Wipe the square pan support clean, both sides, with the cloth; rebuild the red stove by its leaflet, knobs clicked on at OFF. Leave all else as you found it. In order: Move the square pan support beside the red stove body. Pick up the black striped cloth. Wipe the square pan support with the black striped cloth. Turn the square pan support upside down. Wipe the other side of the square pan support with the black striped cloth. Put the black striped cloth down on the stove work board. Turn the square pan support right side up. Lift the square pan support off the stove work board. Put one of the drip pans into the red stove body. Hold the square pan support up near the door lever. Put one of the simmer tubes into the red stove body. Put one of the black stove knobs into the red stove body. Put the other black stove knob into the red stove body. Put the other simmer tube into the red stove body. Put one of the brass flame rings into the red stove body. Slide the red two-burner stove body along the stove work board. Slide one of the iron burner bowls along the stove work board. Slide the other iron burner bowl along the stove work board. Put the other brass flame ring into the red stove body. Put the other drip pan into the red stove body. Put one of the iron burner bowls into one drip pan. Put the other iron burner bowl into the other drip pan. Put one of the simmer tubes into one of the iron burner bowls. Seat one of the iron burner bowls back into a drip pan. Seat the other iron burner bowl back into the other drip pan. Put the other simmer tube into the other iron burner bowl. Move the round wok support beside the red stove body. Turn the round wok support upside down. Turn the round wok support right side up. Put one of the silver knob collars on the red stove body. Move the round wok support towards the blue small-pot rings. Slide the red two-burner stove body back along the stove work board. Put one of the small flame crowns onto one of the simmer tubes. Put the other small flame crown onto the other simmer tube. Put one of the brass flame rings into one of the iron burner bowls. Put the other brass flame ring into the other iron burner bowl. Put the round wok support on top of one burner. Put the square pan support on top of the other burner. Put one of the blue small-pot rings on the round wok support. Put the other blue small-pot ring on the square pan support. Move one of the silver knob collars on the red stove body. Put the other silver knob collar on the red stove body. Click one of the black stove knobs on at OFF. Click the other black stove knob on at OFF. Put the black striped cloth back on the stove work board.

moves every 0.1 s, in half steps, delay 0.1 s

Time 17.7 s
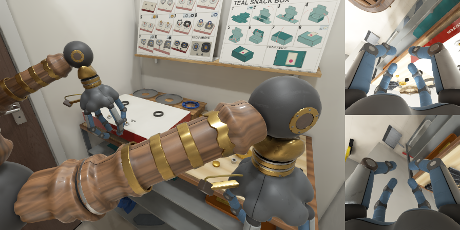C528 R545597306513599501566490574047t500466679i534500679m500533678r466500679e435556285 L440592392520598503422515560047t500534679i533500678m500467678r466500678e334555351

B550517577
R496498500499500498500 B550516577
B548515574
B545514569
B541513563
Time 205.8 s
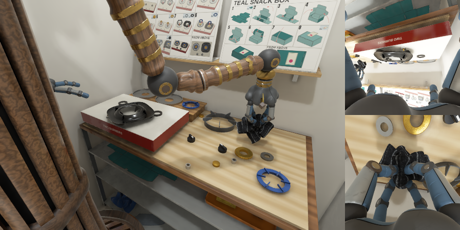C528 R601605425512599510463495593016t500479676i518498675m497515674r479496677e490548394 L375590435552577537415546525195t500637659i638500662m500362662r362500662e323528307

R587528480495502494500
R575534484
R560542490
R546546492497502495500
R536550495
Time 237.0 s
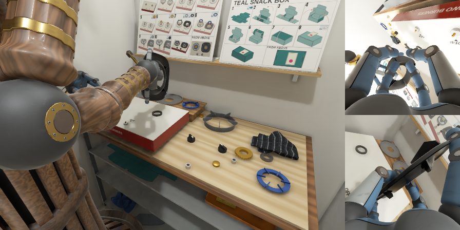C528 R469561460490531595599512507000t500495674i623499673m499507675r373499671e455529292 L411581445584550480451587511032t500526679i526500679m500474679r474500679e330554358

L505498502499502498500
L511498503495502496500
L522498507492504493500
L533498512488506490500
L545496517482506487500
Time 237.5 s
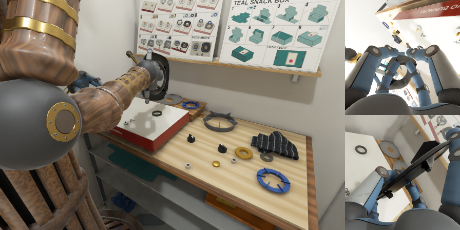C528 R469561460490530595599512507000t500495674i623499673m499507675r373499671e455529292 L414581446585547477454588508033t500526679i527500679m500473679r473500679e331555361

L553496520481506485500
L556496521480508483500
L556494521480508483500
L556494521478508484500
L557496518478508484500
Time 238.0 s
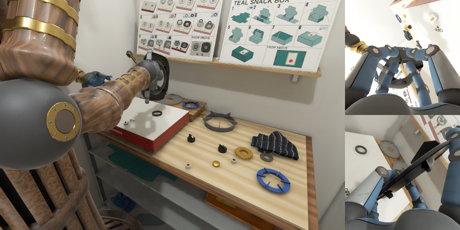C528 R469561460490530595599512507000t500495674i623499673m499507675r373499671e455529292 L428579451589529464467594495033t500526679i527500679m500473679r473500679e335557377

L557496518479508481500
L557494518479508481500
L557494518480506483500
L555494519481506485500
L548496516482506487500
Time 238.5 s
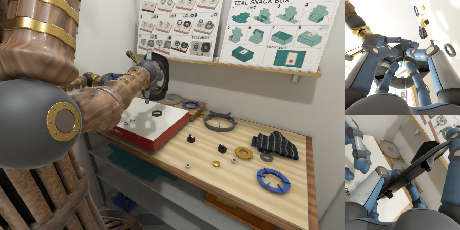C528 R469561460490531595599512506000t500495674i623499673m499507675r373499671e455529292 L444577456588505453482596477033t500526679i527500679m500473679r473500679e341556395

L540496513486504489500
L528498506491502491500
L517498503495502494500
L507498501
hold
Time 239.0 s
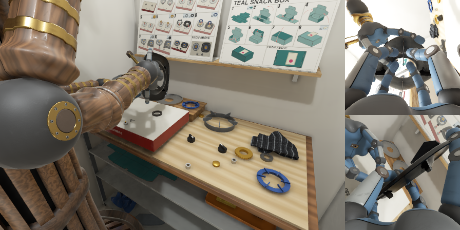C528 R469561460490530595599512507000t500495674i623499673m499507675r373499671e455529292 L455576459585491449490593466033t500526679i527500679m500473679r473500679e347553407

hold
hold
hold
L503498496
L508498494
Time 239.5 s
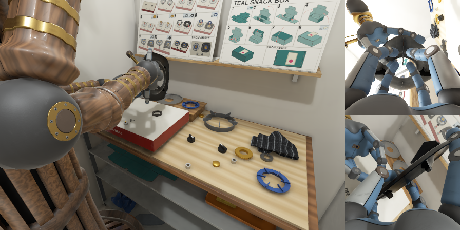C528 R469561460490530595599512507000t500495674i623499673m499507675r373499671e455529292 L455576459585491449490593466033t500526679i527500679m500473679r473500679e347553407

L516498487498500501500
L520498483
L520498483
L518498486
L512496489
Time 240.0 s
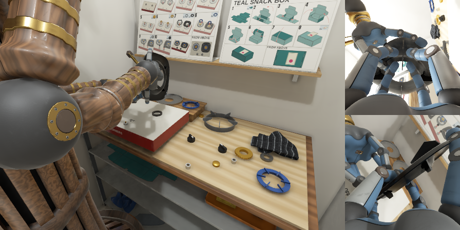C528 R469561460490530595599512507000t500495674i623499673m499507675r373499671e455529292 L460576456585491449489593465033t500526679i527500679m500473679r473500679e348553407

L508496494
L503498496
hold
Lt500497500i497500500m500503500r503500500
Lt500495500i495500500m500505500r505500500
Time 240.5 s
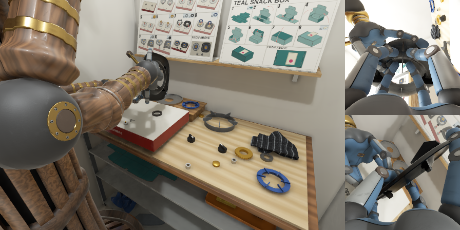C528 R469561460490530595599512507000t500495674i623499673m499507675r373499671e455529292 L462576455585491449489593465033t500526679i527500679m500473679r473500679e349553407

Lt500495500i495500500m500505500r505500500
Lt500495500i495500500m500506500r506500500
Lt500495500i495500500m500506500r506500500
Lt500495500i494500500m500506500r506500500
L498498496t500495500i494500500m500506500r506500500
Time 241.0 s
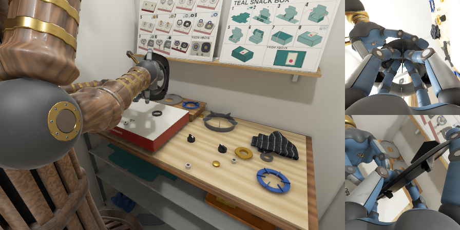C528 R469561460490530595599512507000t500495674i623499673m499507675r373499671e455529292 L462576455585491449489593465017t500518679i519500679m500481679r481500679e349553407

Lt500495500i494500500m500506500r506500500
Li494500499m500506499r506500499
Lt500500499i494500499m500502499
Lt500492495i489500494m500512493r512500493
Lt500477485i469500478m500532477r532500477
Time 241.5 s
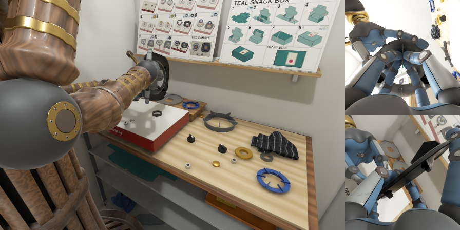C528 R469561460490531595599512507000t500495674i623499673m499507675r373499671e455529292 L462576455585491449489593465009t500515679i513500680m500486680r487500680e349553406

Lt500465474i455500459m500547459r546499458
Lt500471480i461501468m499540468r539499468
Lt500474481i463501469m499538469r537499470
Lt500471478i459501463m499542463r541499464
Lt500467474i455501457m499546457r545499458
Lt500464470i451501451m499550451r548499452
hold
Lt500465471i452502452
Lr548498453
Rt500523482i495500503m501465470r506501503
Rt500508495i498500501m500487492r502500501
Rt500499500i499500500m500501500r500500501
Rt500499500i499500500r501501500 Lt500467473i453502455m498547455r546498456
Rt500499499m500501499r502501501 Lt500471479i459502464m498542464r541498465
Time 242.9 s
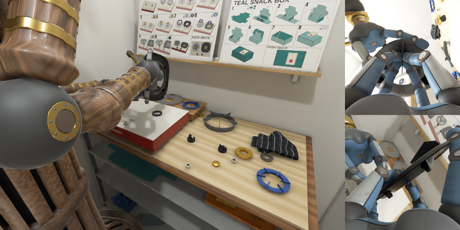C528 R469561460490530595599512506000t500493675i624500673m499508676r371498670e455529292 L462576455585491449489593465001t500511677i510499678m501490678r490501677e349553406

Rt500498499m501501499r502501501 Lt500473481i461503467m498540467r539497468
Rt500494500i505500498m501505500r498501499 Lt500469477i457503461m498544461r543497462
Rt500486502i514500492m501515501r490502494 Lt500466473i453503455m498548455r547497456
Rt500485503i517500489m502519502r489503492 Lt500465471i451503451m499549452r548497452
Rt500488503i514500490m502518502r487502490
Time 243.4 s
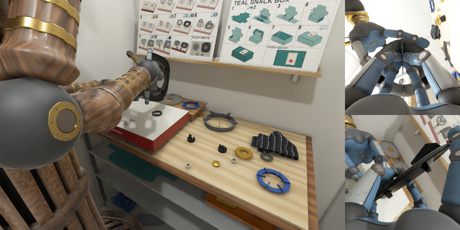C528 R469561460490530595599512507012t500485676i629500670m499516676r367498668e455529292 L462576455585491449489593465001t500511677i510499678m500490678r490501678e349553406

Ri510500492m502513502 Lr549496452
Rt500497501
Ri504500497m500499501
Rm500494500
Rm500493500 Lt500465471i452505451m501548453r549494452
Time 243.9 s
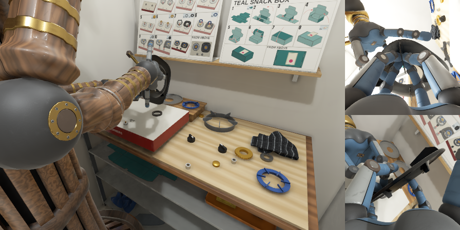C528 R469561460490530595599512507043t500473679i645500658m501535679r355500658e455529292 L462576455585491449489593464000t500510677i510498678m499490677r490502678e349553406

Rm500494499
Rt500495500m500499499
R498498496t500490500m499507499
R499498494t500485500m499515499 Lt500465470i452506451r549493452
R499496489t500488500m500517499
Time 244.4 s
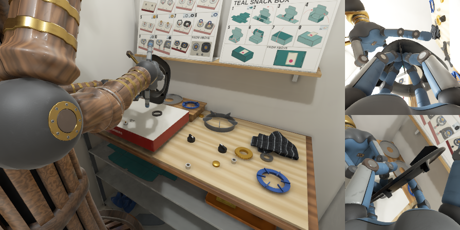C528 R469561460490530595599512507045t500468679i646500658m500532679r355500658e456529292 L462576455585491449489593465000t500510677i510498677m499490677r490502678e349553406

R500496487m500509500
R501496488t500497500
R501496493m500499501
Li452507452m501547454r549492452
hold
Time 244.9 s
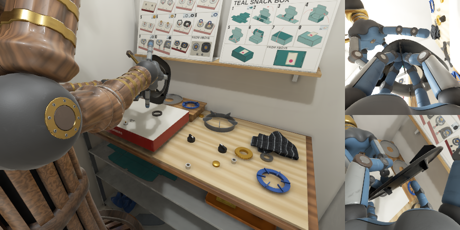C528 R470560458490530595599512507071t500455679i646500658m500546679r355500658e457527290 L462576455585491449489593464000t500510677i510498677m499490677r490502678e349553406

hold
R496498497
hold
R495498496
R494498496 Lt500464470i452508452m502547455r549491453
hold
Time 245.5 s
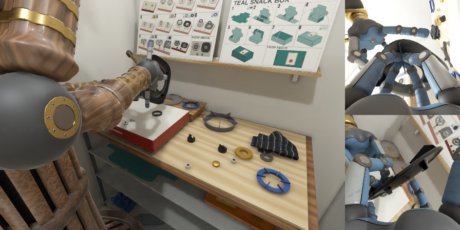C528 R469560458490530595599512507071t500455679i646500658m500545679r355500658e457527289 L462576455585491449489593464000t500510677i510498677m499490677r490502678e349553406

hold
hold
R497498495 L498498501t500464469i452509452r549490452
R496496493 L497498504
R495494491 L496500506
R494494488 L496500509
